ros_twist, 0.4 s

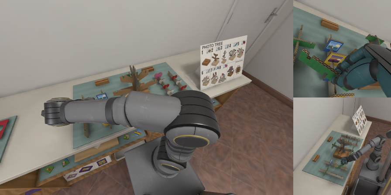R 350 261 154, 11 17 -98, 84 -54 0, 2, tips 13 31 105, 18 45 106, 4 46 105. Base. Head -23 51. Camera 9 129 576, 58 -25 -78, -39 -92 0

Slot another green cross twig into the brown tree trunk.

twist: {linear: {x: 0.025, y: -0.036, z: 0.019}, angular: {x: -0.01, y: 0.00, z: -0.70}}
gripper: {position: 0.000}
thumb: {thumb_x: 0.000, thumb_y: 0.000, thumb_z: 0.000}
index: {index_x: 0.000, index_y: 0.000, index_z: 0.000}
middle: {middle_x: 0.000, middle_y: 0.000, middle_z: 0.000}
cmd_vel: {linear: {x: 0.000, y: 0.000}, angular: {z: 0.000}}
head: {pan: 0.00, tilt: 0.00}
